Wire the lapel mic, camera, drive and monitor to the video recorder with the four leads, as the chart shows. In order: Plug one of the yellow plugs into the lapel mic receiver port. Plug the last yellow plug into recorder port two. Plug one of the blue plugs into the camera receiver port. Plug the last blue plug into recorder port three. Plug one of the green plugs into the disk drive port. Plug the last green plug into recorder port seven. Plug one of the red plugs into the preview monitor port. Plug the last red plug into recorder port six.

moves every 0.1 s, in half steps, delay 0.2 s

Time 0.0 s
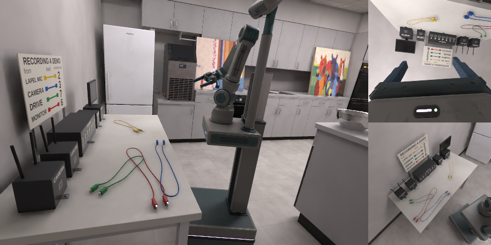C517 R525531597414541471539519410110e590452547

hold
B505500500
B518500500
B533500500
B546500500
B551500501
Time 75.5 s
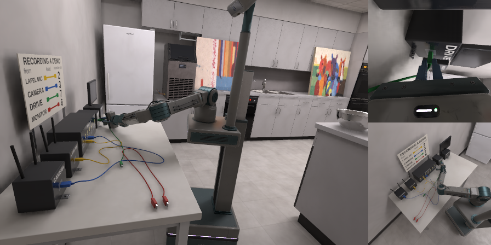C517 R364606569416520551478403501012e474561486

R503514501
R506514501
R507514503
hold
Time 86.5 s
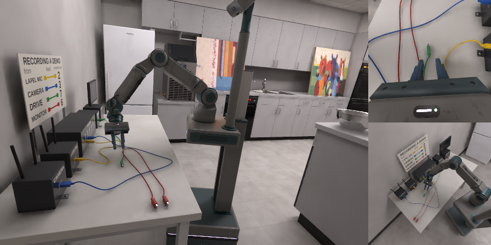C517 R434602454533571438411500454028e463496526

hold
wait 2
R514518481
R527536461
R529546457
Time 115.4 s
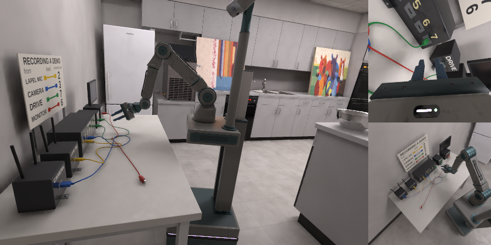C517 R391594543414547482449420532025e469482553

R551502396488466479500
R553502395488466479500
R554502397490466478500
R553502400493466478500
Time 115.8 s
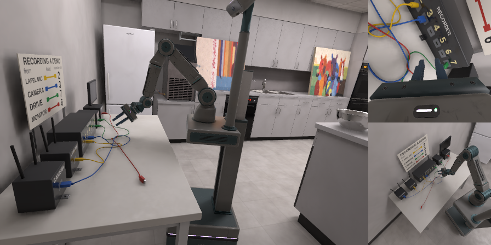C517 R403594521428556458432431524025e472478553

R553502400494466477500
R553502400494468477500
R553502400497468478500
R554502401499466477500
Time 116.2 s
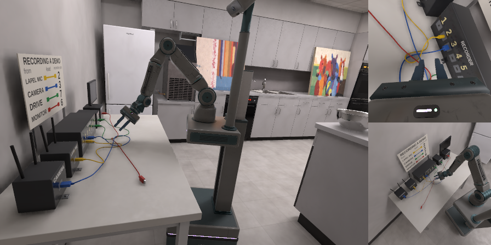C517 R415594499451562439418444509025e473477554

R553502402499466477500
R551498404500468478500e478522478
R552498401501468480500e493508428
R555500399503466479500e503504400
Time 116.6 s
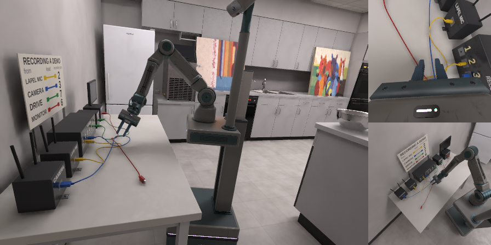C517 R427595477479567429409459488025e469481557

R556500403506466477500e507508395
R556500407509468477500
R558500406507468478503
R556502407508468480500
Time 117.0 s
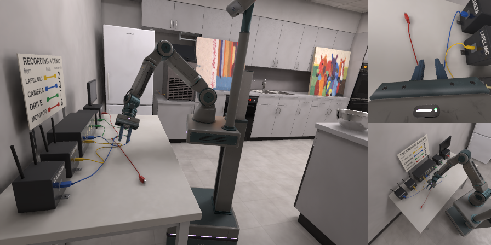C517 R439594456508570429410474465025e469483538

R553504410511468481500
R552512412511472483500
R549522422510476486500
R538530446506484491500
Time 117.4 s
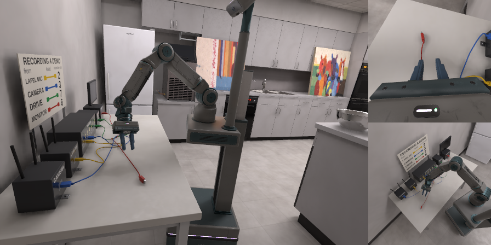C517 R451595437535572440419491442028e471489518

R524532467502492496500
R512522485e490522492
Re492508503
hold
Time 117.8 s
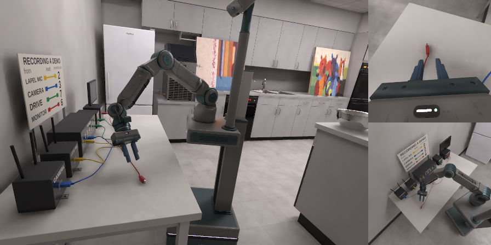C517 R460601424548572449427500432028e471499505

hold
R513512491
R528526481499500498500
R535534477
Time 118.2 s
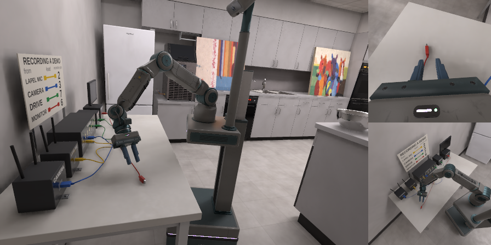C517 R460602424547572449427500432028e471499505

R532536479
R525534483498498501500
R518532488
R509528492
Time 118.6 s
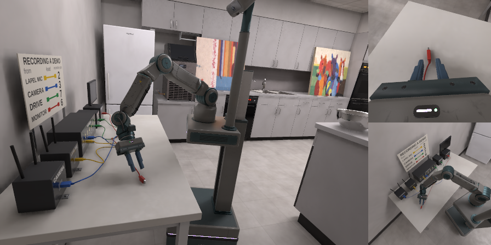C517 R466608420548571449427500432028e471503502

R506524494
R502514496
R502506499
hold
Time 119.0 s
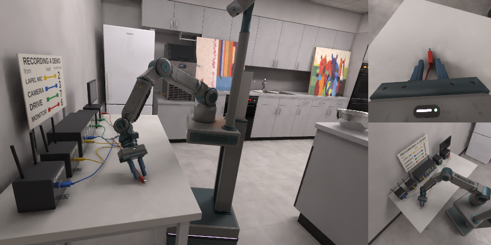C517 R469614417548571449427500431028e470508499

hold
R500498500500500500472
hold
hold
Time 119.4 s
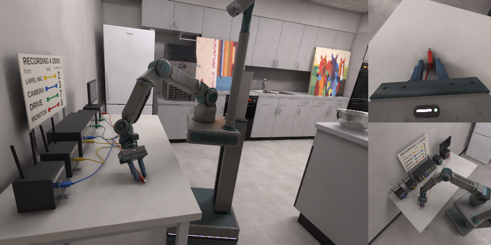C517 R469615417548571449427500431028e470508499

hold
hold
hold
R500470500
R498438501
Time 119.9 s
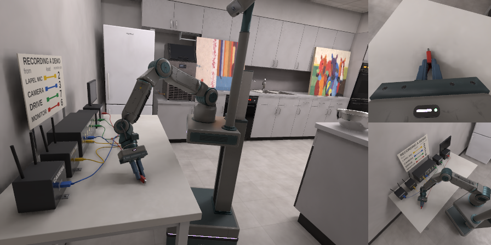C517 R469615417548571449427500431010e470508499

R496416505499504503500
R491412511496508505500e522430536
R477422527491520511500e514424560
R461440545486532519500e508424581
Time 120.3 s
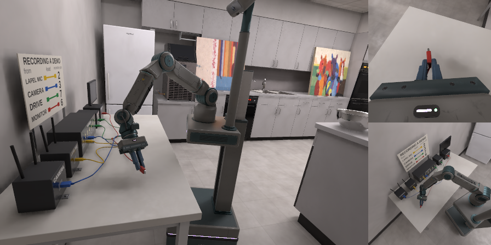C517 R469602418546571447426498433010e474500501

R452466558486538526500e496440592
R451488559488540529500
R462500547493530522500
R476502535497518514500
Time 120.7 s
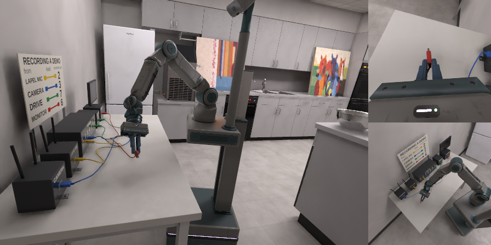C517 R460591427520571433414480453010e475485517

R484500523498514511500e481506544
R486502522498512511500e497496524
R491504523499512510500e517484493
R488504522498512508500e537470468
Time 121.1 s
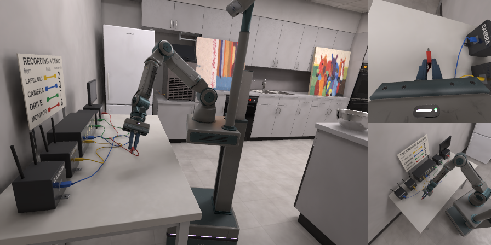C517 R455591434502570429411469468010e469484532

R478500529498518516500e562458442
R464498543498528523500e579454428
R452496558500536529500e580462425
R446494567501542533500e572476431
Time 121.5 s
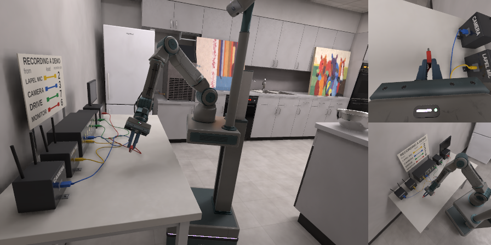C517 R450592440486568428411460479010e477479526

R444496571503544534500
R446498574506544534500
R446498574510542534500
R447498576513542534500
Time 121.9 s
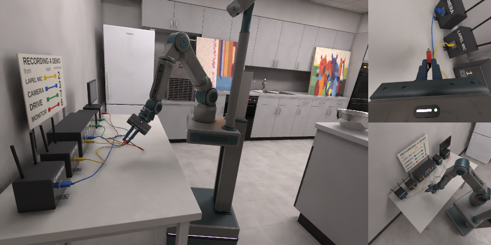C517 R439592455450562439420440504010e491473513

R450500576517542532500
R451500578517542529500
R453500577519542528500
R454498579522542526500
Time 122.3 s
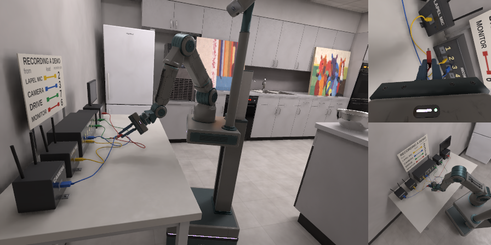C517 R426592474419550469443420519010e499478498

R454498579524542525500
R456498578525542524500
R457500576528540520500e500556452
R457500576530538516500e491558461
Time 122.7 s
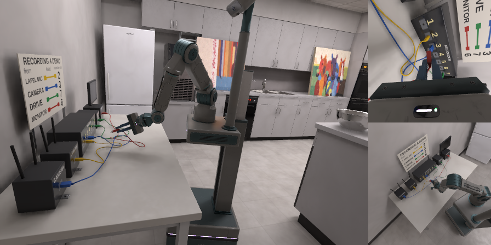C517 R417591489408538499462409518010e502485489

R452504575529538514500e481564464
R440508569530538513500e468574471
R429514556528534510500
R421524536521524506500
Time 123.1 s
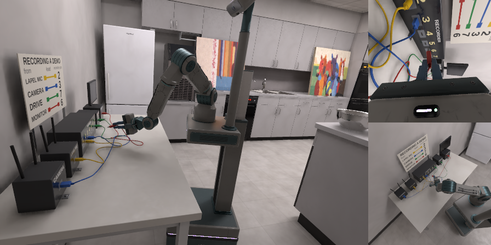C517 R408591505408523533477403506010e500497480

R422526516514514503500
R434526498
R456520491501502502500
R478508493500500500500
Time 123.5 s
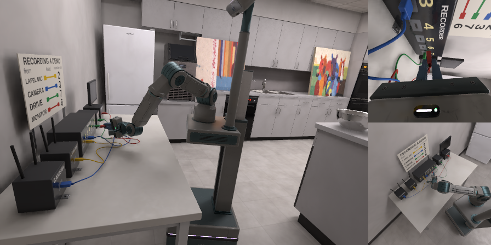C517 R392596512415514550481402495010e490512478

R496502498
hold
R500500500
hold
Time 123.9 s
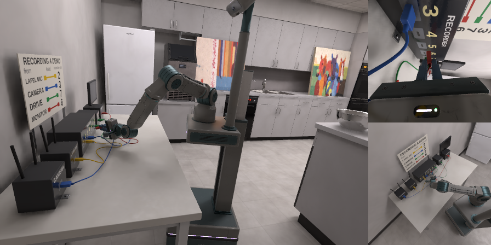C517 R388598511415514551481402495010e486517479

R498502508
R493508526
R487516542501502502500
R483518550
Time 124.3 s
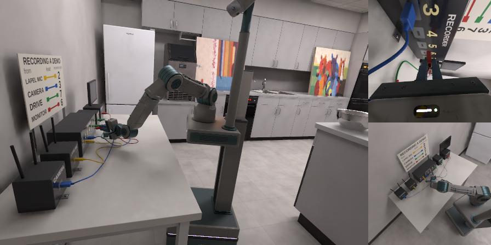C517 R387598512415514550481402495010e486517479

R483518550500502500500
R482516545500502500500
R481514537
R480510520
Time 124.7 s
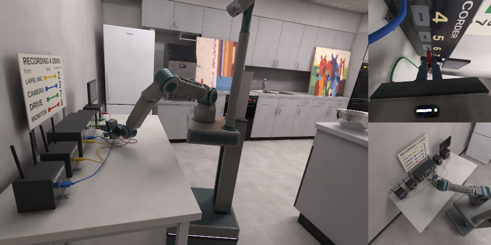C517 R384602522415513552482402495010e481521481

R482504509
hold
R497500499
hold
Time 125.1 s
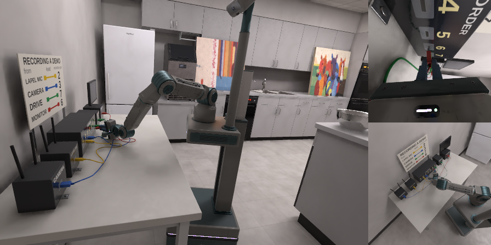C517 R380604526416513552482402495010e478524483

hold
hold
R498498501501502502500
hold
R496500501
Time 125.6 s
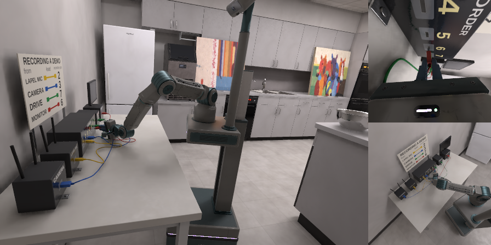C517 R379604526416513552482402495010e478524483

R493500500
R492502498
R491504497
R491508497501500497500
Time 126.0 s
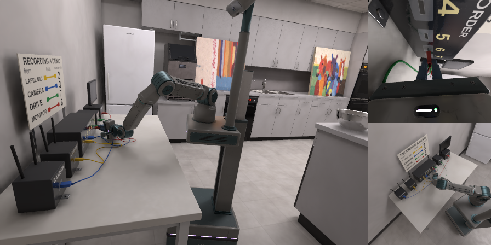C517 R378604526416512553482402495010e477525484

R489512498498500494500
R489516498499498491500
R487520499498498489500
R486522497498498489500
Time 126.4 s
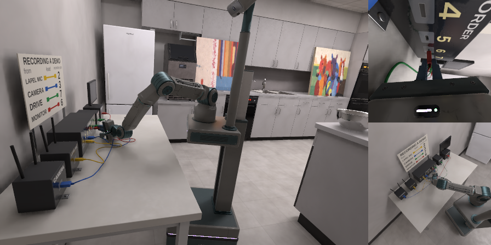C517 R378604525417513554482402495010e476525484

R484524498498498489500
R483524497499498488500
R483520497
R484520498
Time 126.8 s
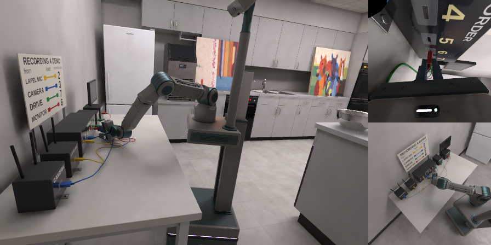C517 R377605525417515554480402496012e476525485

R487520499
hold
R486518497
hold
hold
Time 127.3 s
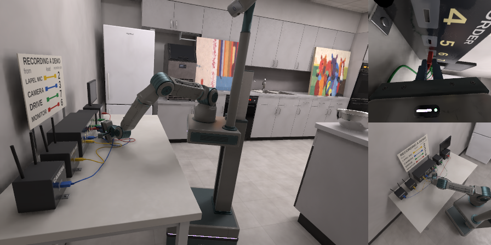C517 R376606525417515554479402495012e475526485

R493516500
R498516501
R503514501
R504514502
R504514502
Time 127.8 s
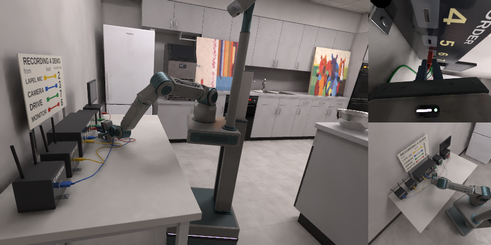C517 R376606525417515553479402495012e475526485

hold
hold
R501510502
R498504501498500494510
R498502501498500497509
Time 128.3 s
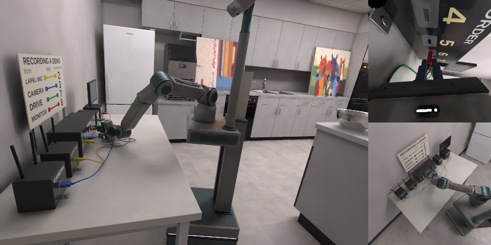C517 R376606525417516553479402495012e475525485

R497500499498500501513
hold
R502498496498500501500
R510498479
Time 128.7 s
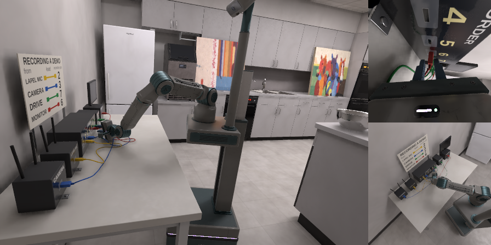C517 R376606525417516553478402496025e475525485

R521490462497500502500
R541466463487502506500e536458481
R554442481475504509505e545424489
R559436495467506508500e544410502
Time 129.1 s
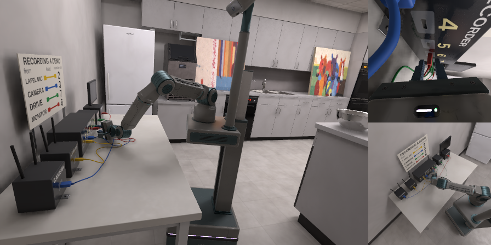C517 R378605521416516552479402498025e477523484

R554444502464506504514
R545456506463504503500
R539464508463504498508
R534470508462504497500
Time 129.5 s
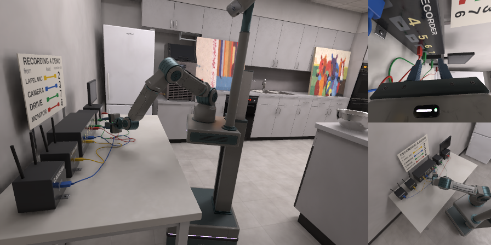C517 R390592518417523551485403520039e487505484

R534470508463502498509
R534472508463502498500
R532472505465502497504
R527476504472502497500
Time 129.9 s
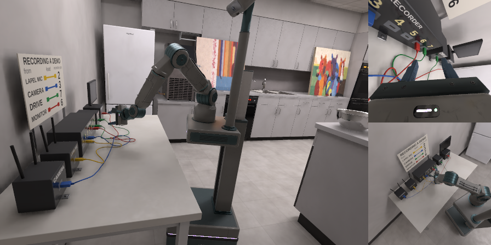C517 R397585519418537544485412546056e492489492

R519484504479500497500
R508492502
R503498501497500499500
hold
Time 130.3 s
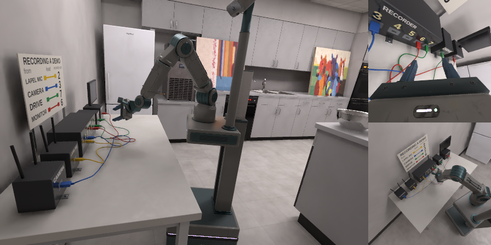C517 R403580520419547535484425564060e496477502

R500500500
hold
hold
hold
